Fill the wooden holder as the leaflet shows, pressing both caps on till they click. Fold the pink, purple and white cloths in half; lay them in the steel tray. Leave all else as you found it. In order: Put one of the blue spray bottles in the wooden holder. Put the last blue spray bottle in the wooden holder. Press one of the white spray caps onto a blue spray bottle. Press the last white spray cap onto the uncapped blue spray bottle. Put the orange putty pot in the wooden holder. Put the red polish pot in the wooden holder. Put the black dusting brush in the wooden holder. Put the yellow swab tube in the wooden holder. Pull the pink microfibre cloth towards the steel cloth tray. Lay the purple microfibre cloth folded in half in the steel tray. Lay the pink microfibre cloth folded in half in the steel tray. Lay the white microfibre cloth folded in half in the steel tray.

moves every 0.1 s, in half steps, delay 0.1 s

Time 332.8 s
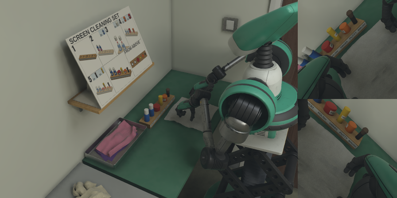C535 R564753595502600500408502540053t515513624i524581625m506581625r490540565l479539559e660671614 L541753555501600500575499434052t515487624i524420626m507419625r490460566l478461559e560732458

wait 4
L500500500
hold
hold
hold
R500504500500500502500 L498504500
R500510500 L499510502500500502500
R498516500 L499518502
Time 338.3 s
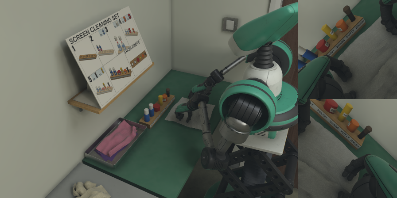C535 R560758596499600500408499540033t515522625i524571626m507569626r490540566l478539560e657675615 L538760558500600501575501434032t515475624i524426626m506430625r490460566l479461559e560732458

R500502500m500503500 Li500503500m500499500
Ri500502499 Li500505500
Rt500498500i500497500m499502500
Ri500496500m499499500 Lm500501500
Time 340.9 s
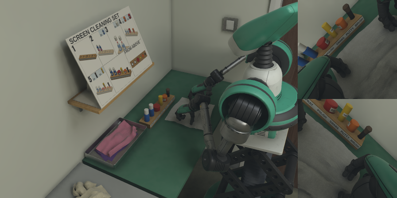C535 R561758596499600500408499540031t515524624i524570625m506569625r490540566l479539559e657675615 L540760555500600500575500434055t515488625i523419625m506419625r490460566l479461560e561733456

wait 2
L500508500
Rt501502501 Lt500499500m500499501
hold
Li501500501
hold
Li501500500
Rt502503499i500499500m500499500 L500508500m500498501
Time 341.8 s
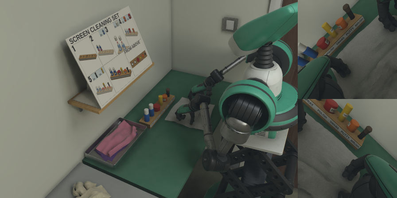C535 R561758596499600500408499540029t514525625i524569625m506569625r490540566l479539559e657675615 L540760555500600500576500435055t515488624i524419625m506419625r490460566l479461560e561733456

hold
R497508503t502504499i500498500m500498500 Lt501499500
Rt501506499
R497506503t502515497i499495499m500496499r500500498l500500498
R495506503t502523494i499491497m500493497r500500497
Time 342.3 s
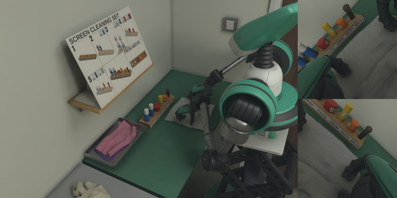C535 R560758596499600500408499540028t514524625i524567625m506567625r490540566l479539559e656675615 L540760555500600500576500434054t515488624i524419625m506418625r490460566l479461560e561733456

Rt502523493i499490497m500492497l501500497 Li499500500m501498501
R499504502i499491498m500493498r500500497
R499502502t501506498i499494499r500500497l501501498
Rm500497500l500500498
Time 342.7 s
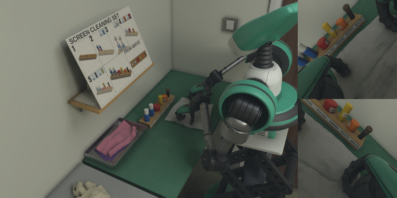C535 R559759596499600500408499540000t517548618i523558623m506558622r491540562l479540556e656676615 L540760555500600500576500434055t515488624i523418625m507419625r490460566l479461560e561733456

R497502503t500503500i499495499m500497500r499500497l500500498
Rt500504499i500495499m500497499l500500498 Lm500497501
R497502503t501505499i500494499m500497499r500501497l500501498
Rt501504499i500495499l500501498
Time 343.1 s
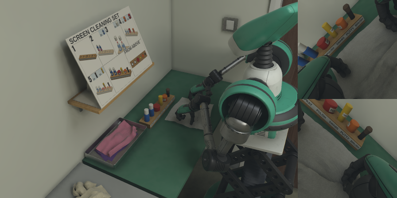C535 R559759597499600500408499540000t516548619i523556623m506556622r490540559l479540553e656676615 L540760555500600500576500434055t515488624i523418625m506419625r490460566l479461560e561733456

Rt500501501i500497500m500499501r500501498l500501498
Rt500498501i500499500m500500501r499501498
Rt500496502m500501501l500501499 Lt500498499
Rt500496502i500501501m500501501r500502499
Rr500501500 Lm500496501
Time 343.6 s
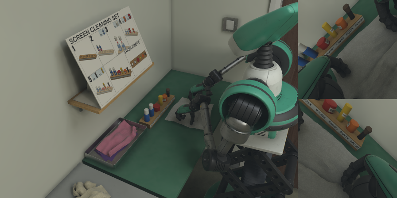C535 R559759597499600500408499540000t516544621i523555624m506556623r490542556l478542551e656676615 L540760555500600500576500434053t515487624i523418625m506419625r490460566l479461560e561733456

Rt500497501m500501501r500501501l500500501 Lt500501500
Rt500497501r500500502l501499502 Li501500500
Rr500499503
Rt500497502m500501501r500499503l501499502 Lt500501501
Ri500502501r500499503l500499502
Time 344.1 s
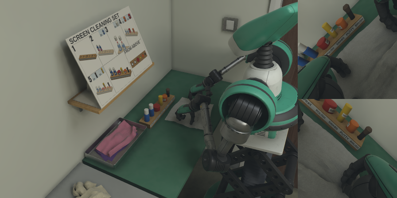C535 R559759597499600500408499540000t516542622i523555624m506557624r490542559l479541553e655676615 L540760555500600500576500435054t515487624i524418625m506419625r490460566l479461560e561733456

R500500500500502500500t500496502m500502501
R502492501500506502500t500494501i501503501r500500502l501499502
R504484501501508504500t499492501i501504500m500503500r500498503l501499504 Lt500502500
R506480501t499489500i501508500m500506500r500498504l500499504
R506484499t500495500i500503500m500503500l500500503 Lt500502500i499500500m501495501
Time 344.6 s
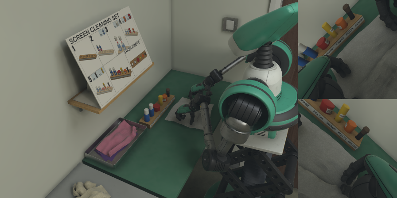C535 R560756597497600501410497543008t515536624i524559625m506559625r490540563l479539557e657675615 L540760555500600500576500434053t515487624i524419625m506419625r490460566l479461560e561733456

R505492497t500492500i500507500m500507500r500500502
R506496499t500496500i500503500m500503500
R506500499t500492500i500508500m500507500r500501501 Lt500503500
R505500497t500496500i500503500m500503500
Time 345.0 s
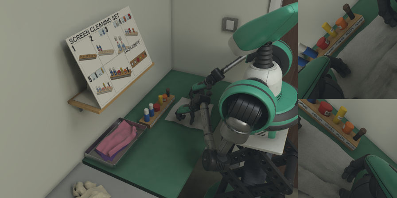C535 R561755597497600501410497544022t515528624i524565625m506566625r490540565l479539559e658673614 L540760555500600500576500435053t515487624i523418625m506419625r490460566l479461560e561733456

R505500497t500492500i500507500m500507500
R505500497t500496500i500503500m500503500
R505502497t500493500i500507500m500507500
R507504496t500497500i500503500m500503500 Lt500503500
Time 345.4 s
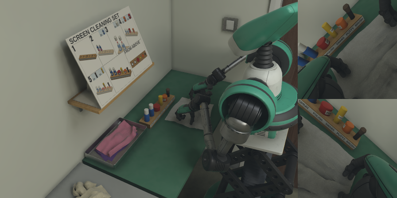C535 R562755596497600501410497544035t515522624i524572625m506572625r490540566l479539559e659673614 L540760555500600500576500435054t515487624i523419625m506419625r490460566l479461560e561733456

R508506498t500493500i500507500m500507500 Li501500500m500494502
R506508499t500497500i500503500m500503500
R506508499t500493500i500507500m500507500 Lt500503500
R506510499
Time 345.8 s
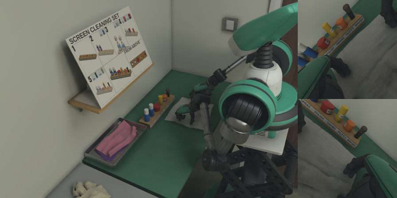C535 R564756595497600501410497543047t515516624i524578625m506578625r490540566l479539559e660673614 L540760555500600500576500435055t515489624i524419625m506419625r490460566l479461560e561733456

R504510499
R500508500 Li499500500
R498504500502500500500
hold
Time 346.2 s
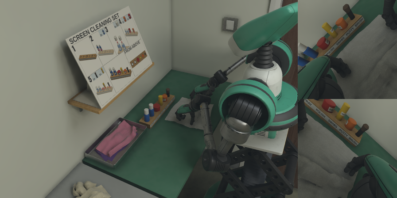C535 R564758595497600501410497544056t514512624i524582625m506582625r490540566l479539559e660673614 L540760555500600500576500435056t515490624i524419625m506419625r490460566l479461560e561733456

Lt500500501m501493501
hold
hold
Lt500501500m500495501
R499502502 Lt500494499i500503500m500502500r500500499l500500499
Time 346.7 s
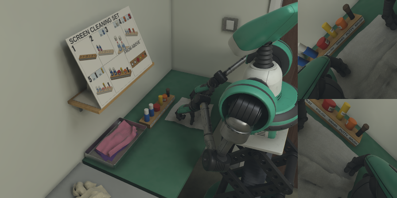C535 R564758595497600502410497544056t514511624i524582625m506583625r490540566l479539559e659674614 L540760555500600500576500435056t515489625i523419625m507417625r490460566l479461560e561733456

Lt501486498i500507500m500507499r500500497l500500497
R499500502 Lt501479497i500510499m500511498l501500497
Lt501484498r500500497
Lt500493499i500508499m500506499r500500497l501499498
